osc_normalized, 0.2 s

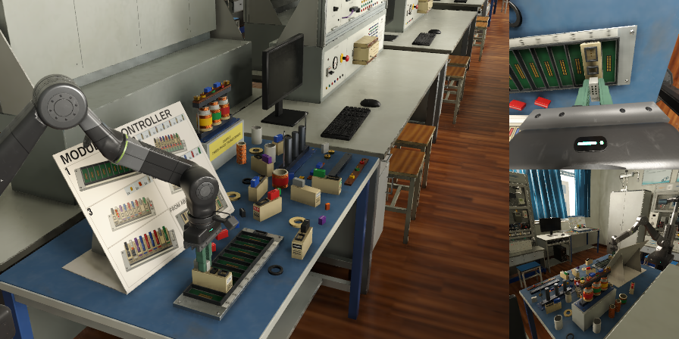R 502 -441 82, 0 -1 -100, -100 0 0, 15. Base. Camera -527 -1071 886, 82 39 -41, 42 -91 -1

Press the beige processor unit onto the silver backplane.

[0.001, -0.001, 0.058, 0.000, 0.009, 0.002, 0.54, 0.000, 0.000, 0.000]
